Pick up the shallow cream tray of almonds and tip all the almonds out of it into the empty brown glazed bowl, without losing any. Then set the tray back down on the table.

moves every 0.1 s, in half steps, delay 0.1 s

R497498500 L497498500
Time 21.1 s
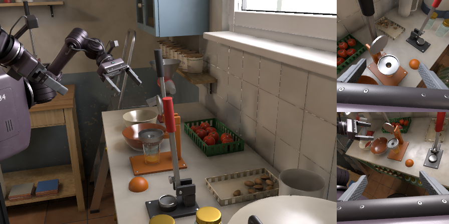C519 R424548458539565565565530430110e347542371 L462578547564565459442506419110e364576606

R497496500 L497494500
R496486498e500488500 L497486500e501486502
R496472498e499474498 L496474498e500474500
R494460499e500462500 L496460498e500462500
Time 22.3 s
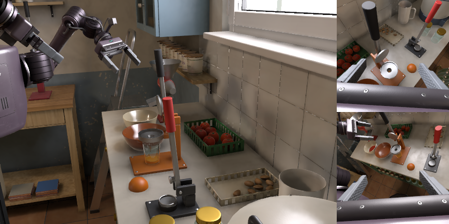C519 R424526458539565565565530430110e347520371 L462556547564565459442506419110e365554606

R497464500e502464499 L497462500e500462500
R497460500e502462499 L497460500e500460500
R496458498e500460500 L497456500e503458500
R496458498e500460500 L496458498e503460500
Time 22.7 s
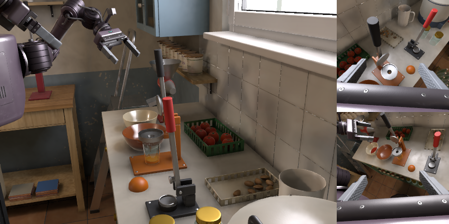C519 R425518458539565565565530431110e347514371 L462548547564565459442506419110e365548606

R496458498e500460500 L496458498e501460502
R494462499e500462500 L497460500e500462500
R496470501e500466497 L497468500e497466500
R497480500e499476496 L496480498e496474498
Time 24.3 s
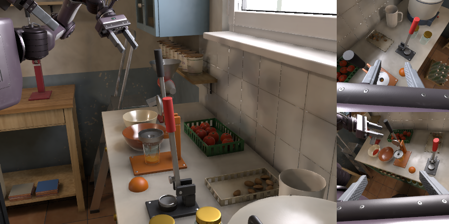C519 R425508457539565565565530430110e347502371 L470541523554572457432508427041e391521607

L548560438503498500500
L551566445502494499500
L553570451502490499500
L555572457502488496500
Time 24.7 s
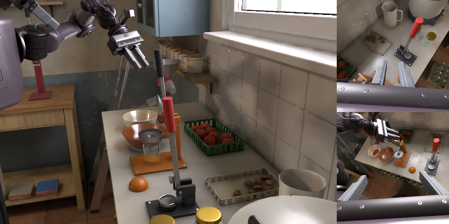C519 R425508458539566565565530430110e347502371 L482556510555573460434508425024e411522601

L556576462501486494500
L557576469499484496500
L559578475499484496500
L558578478499482493500
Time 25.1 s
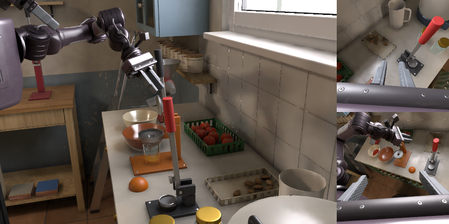C519 R425508458539565565565530430110e347502371 L495573502561572466443509418024e425530594

L559580482499480493500
L560580486499478493500
L563580489498476491500
L564580494498474491500
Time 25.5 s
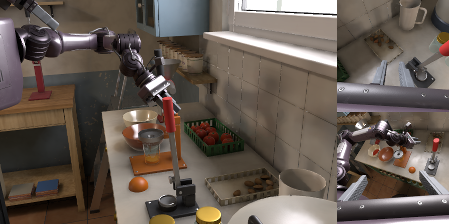C519 R425508458539566565565530430110e347502371 L507589498567569474455510411024e432538588

L564580498497474492500e528544461
L565580503495472491500
L565578508497470490500
L564578514497468490500
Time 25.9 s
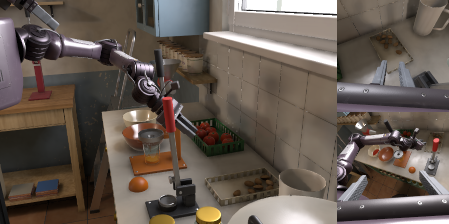C519 R425508458539566565565530430110e347502371 L521608497575565487475509404024e438548580

L566574517494466489500
L566572520494466489500
L564568524494466489500
L560562529494466489500
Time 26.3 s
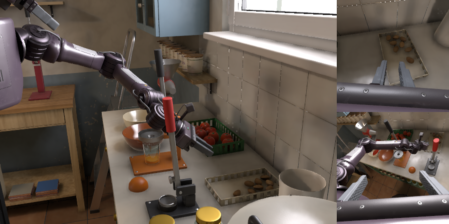C519 R425508458539566565565530430110e347502371 L537627501580560506504505400024e442561565

L553552530496468488500
L545540529497470490500
L532524521497478492500
L519510515498488494500
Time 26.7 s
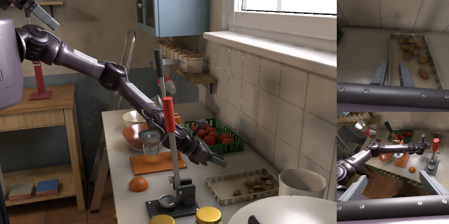C519 R425508458539566565565530430110e347502371 L547638505581555521525501403024e444568552

L509500511
L501496504499498498500
hold
hold
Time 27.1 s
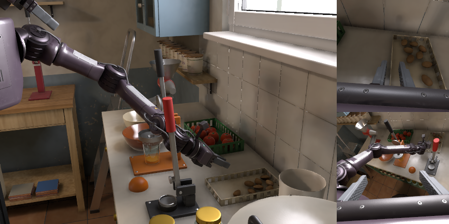C519 R424508458539565565565530430110e347502371 L548639507581554523527500404024e444568551

hold
hold
hold
L497494500
hold
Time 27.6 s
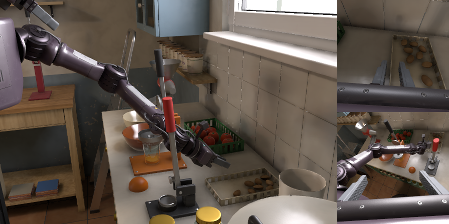C519 R425508458539565565565530430110e347502371 L548639507581554523527500404024e444568551

hold
hold
L494506502
L492518503
L492536503
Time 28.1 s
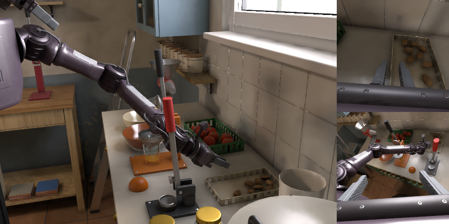C519 R425508458539565565565530430110e347502371 L548640507581554523527500404024e444568551

L496546501
L494546499
L494536499
L496522501
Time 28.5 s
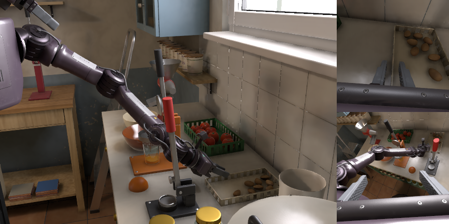C519 R425508458539565565565530430110e347502371 L548651507581554523527500404024e443572544

L497510500
hold
hold
L496496501500500500476
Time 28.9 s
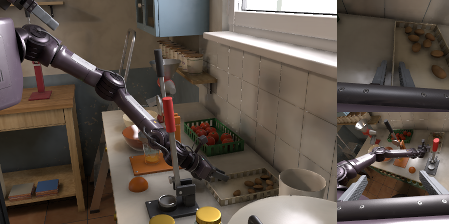C519 R425508458539565565565530430110e347502371 L548652507581554523527500404024e443573543

hold
hold
hold
hold
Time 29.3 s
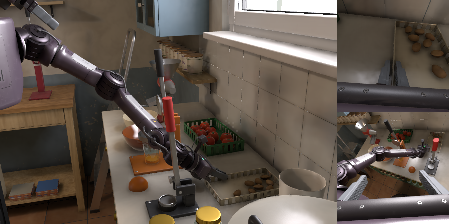C519 R425508458539565565565530430110e347502371 L547652507581554523527500404004e443573543

hold
L497496500
L497490500
L497482500
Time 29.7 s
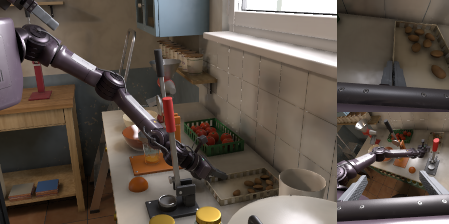C519 R425508458539565565565530430110e347502371 L547652507581555523527500404002e443573543

L496468498
L495456496
L494452495500502500500
L494454495502504499500
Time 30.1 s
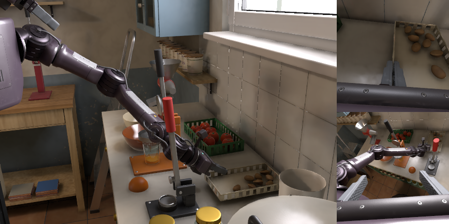C519 R425508458539565565565530431110e347502371 L547644506580555522527501404002e444570549

L494464495
L495478496499502498500
L496488498
L497494500499500498500
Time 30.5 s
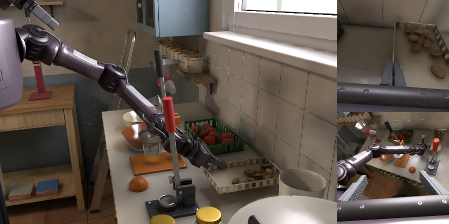C519 R425508458539565565565530430110e347502371 L546639506581555521525501403002e444568552

hold
hold
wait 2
L494498499
hold
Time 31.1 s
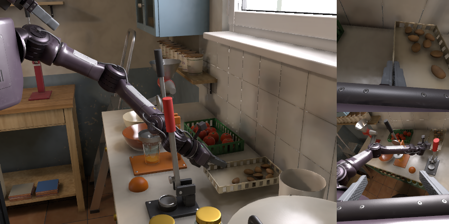C519 R425508458539565565565530430110e347502371 L546640506581555521525500403002e444568552

hold
hold
L494484499
L492472496499502498500
L489450493499506498500
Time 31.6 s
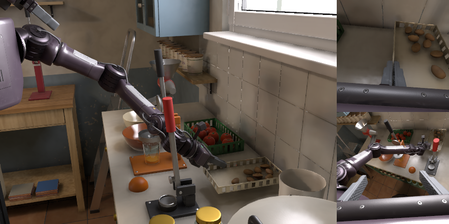C519 R425508458539565565565530430110e347502371 L546638506581555521525500403002e444567554

L487430490499508498500
L483410488500510497500
L479396486500512497500
L479388489499514498500
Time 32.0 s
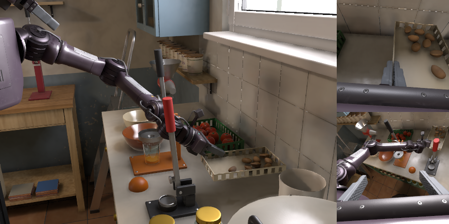C519 R425508458539565565565530431110e347502371 L543622503583554515518500402002e443561563

L478386492500514500500
L479386496500514500500
L478386502499514498500
L478388507499512498500
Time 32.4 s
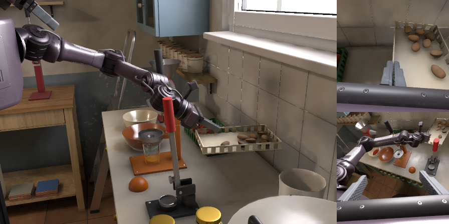C519 R425508458539565565565530431110e347502371 L539598502584554506507500400002e441555572

L477388513500512500500
L477390520500512500500
L477392526499512498500
L477394533499510498500
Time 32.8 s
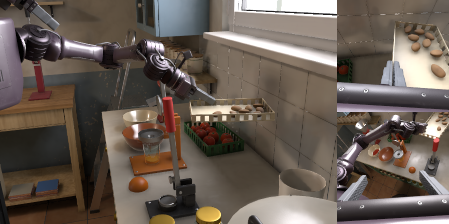C519 R425508458539565565565530431110e347502371 L535577505584554499498501400002e440551576

L479396542497510500500
L479400552497510500500
L478404560500508500500
L479412567500506500500
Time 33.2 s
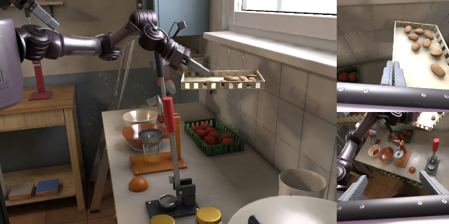C519 R425508458539565565565530431110e347502371 L530553516583554491489500401002e436540585

L480420576499506498500
L481430583499504498500
L481438590499504498500
L482448597e424436546
